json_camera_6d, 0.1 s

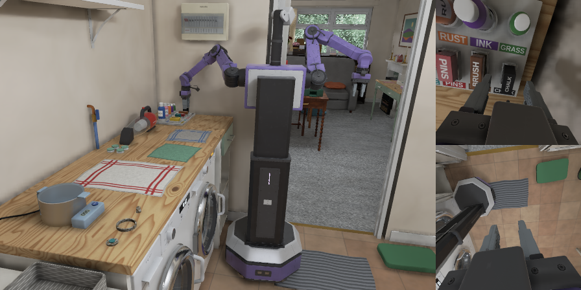R 832 -303 1921, -5 94 33, 99 9 -10, 36. L -236 -286 2397, -2 94 34, 21 -32 92, 60. Base. Camera 1509, 1 -94 -33
{"right": {"position": [0.832, -0.303, 1.921], "rotation": [0.123, -0.324, 0.938, 0.991, 0.088, -0.099], "gripper": 0.036}, "left": {"position": [-0.236, -0.286, 2.397], "rotation": [-0.976, -0.092, 0.195, 0.215, -0.324, 0.921], "gripper": 0.060}, "base": [0.000, 0.000, 0.000]}

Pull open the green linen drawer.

{"right": {"position": [0.817, -0.274, 1.971], "rotation": [0.140, -0.330, 0.933, 0.987, 0.126, -0.103], "gripper": 0.036}, "left": {"position": [-0.236, -0.301, 2.391], "rotation": [-0.976, -0.091, 0.196, 0.215, -0.324, 0.921], "gripper": 0.060}, "base": [0.000, 0.000, -0.001]}
